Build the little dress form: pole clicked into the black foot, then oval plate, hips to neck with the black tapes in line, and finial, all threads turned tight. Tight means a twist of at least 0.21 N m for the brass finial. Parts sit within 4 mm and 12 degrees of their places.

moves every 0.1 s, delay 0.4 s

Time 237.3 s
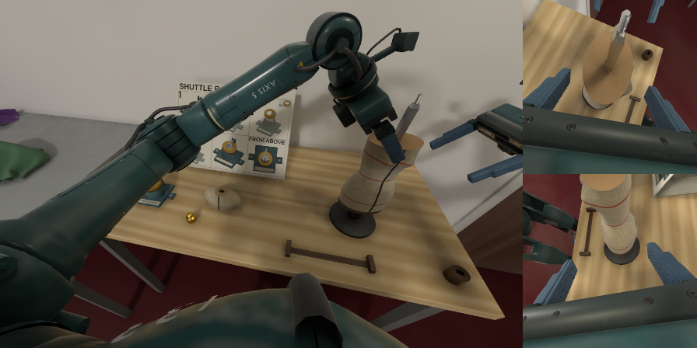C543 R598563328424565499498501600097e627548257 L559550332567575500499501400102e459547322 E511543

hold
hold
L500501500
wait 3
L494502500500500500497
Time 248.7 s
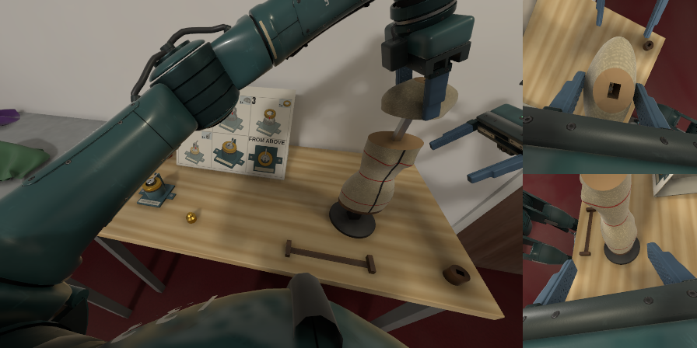C543 R598563328424565498498501600097e627548257 L568536333545589499501499400066e480522313 E511543

L500510500
L500521500
L500527500
L500526499
L500521499
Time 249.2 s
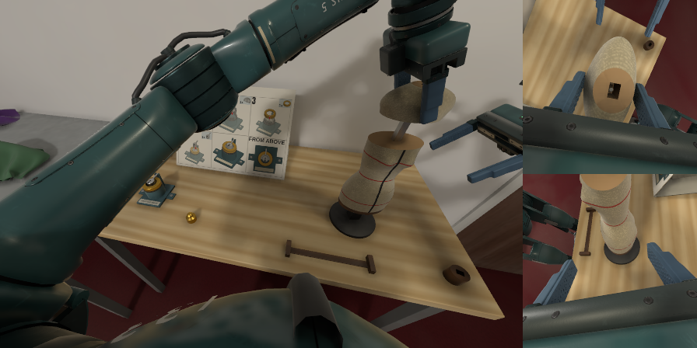C543 R598563328424565498498501600097e627548257 L568537333545589500501499400066e480523314 E511543

L500513499
L500505499
hold
hold
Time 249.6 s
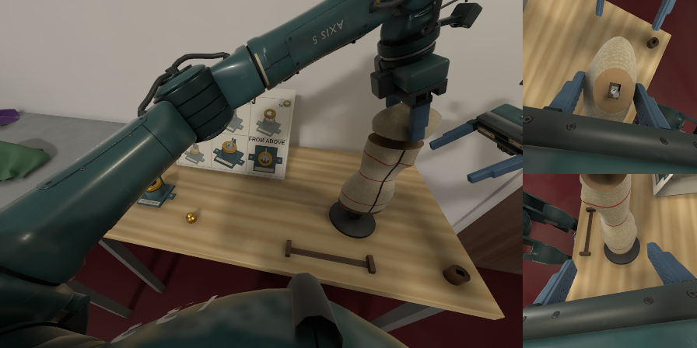C543 R598563328424565498498501600097e627548257 L568548333545590499501499400066e477530317 E511543

L500501499500500500510
L500501499501500500508
L500500500
L500499501500500500500
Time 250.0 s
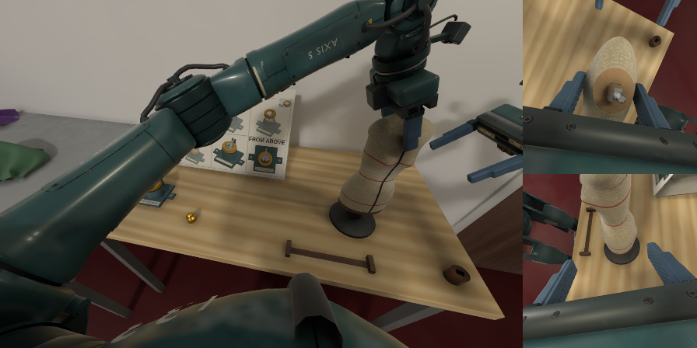C543 R598563328424565498498501600097e627548257 L568550333545589499501499400066e477531317 E511543

L499497501500500500518
L496491500
L491481500
L485471501
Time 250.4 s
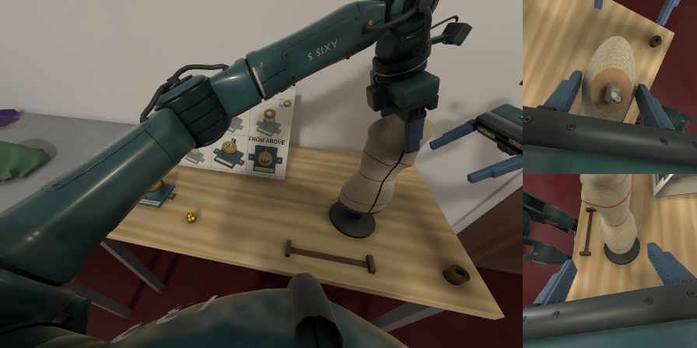C543 R598563328424565498498501600097e627548257 L568551333545589500501499400074e477531317 E511543

L484468501
L486473500
L491483500
L496493500
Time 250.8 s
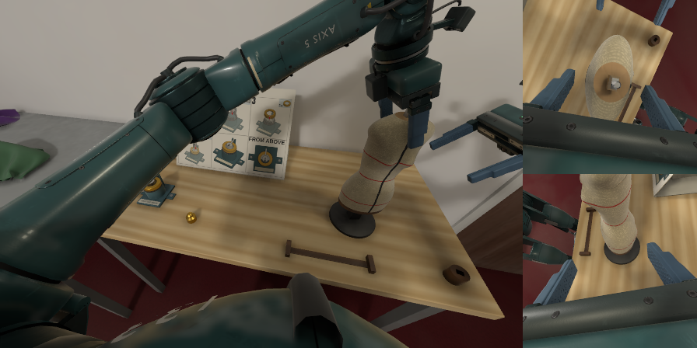C543 R598563328424565498498501600097e627548257 L564543333545589500501499400092e475527317 E511543

hold
L500500500
hold
R500497501499502500468 L497499499
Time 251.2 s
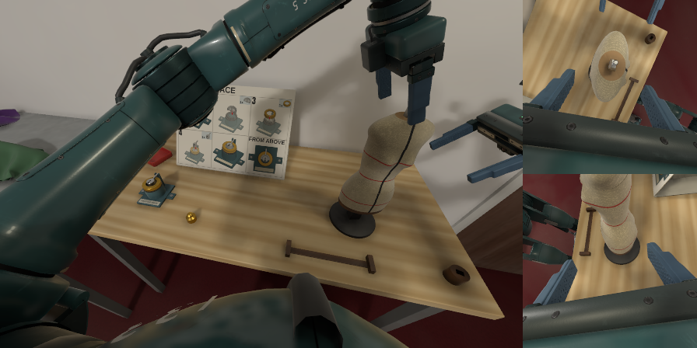C543 R598563328424565498498501600097e627548257 L560535333545589500501500400092e473523317 E511543

R499491502499504500500 L492497498
R497480503498507500500 L482494495499498501500
R496467504496511500500 L471491490499495504500
R496459505495515500500 L462490485500493505500
R495456506495517500500 L458492480500493505500e468493506
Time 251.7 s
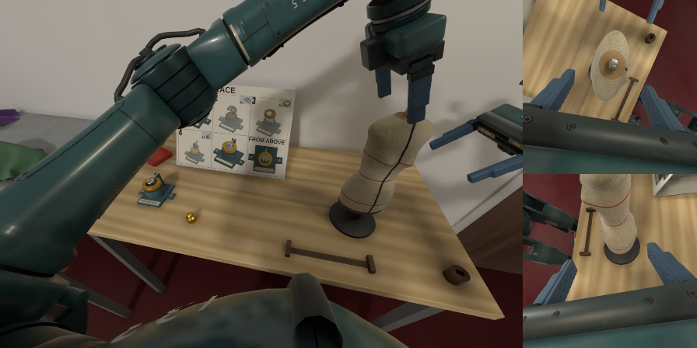C543 R597562328424565499500501600092e627547257 L559535333545589500501500400092e471523318 E511543

R495456506495517501500 L456497476499495504500e462493505
R495457506495518501500 L456501472e460497504
R496461505495518501500 L458504469499501500500e456498502
R497462505496518501500 L460506468499504498500e456500500
